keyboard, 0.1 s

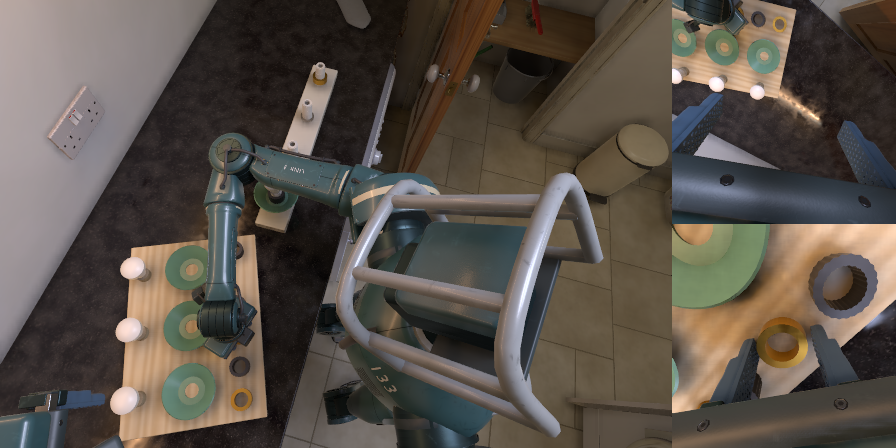R -159 881 96, -1 100 -1, 49 2 87, 50. L -211 428 -80, 0 100 0, 13 0 -99, 110. Base. Camera 903, 6 92 39, 100 -7 0

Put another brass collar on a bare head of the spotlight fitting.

R> x13
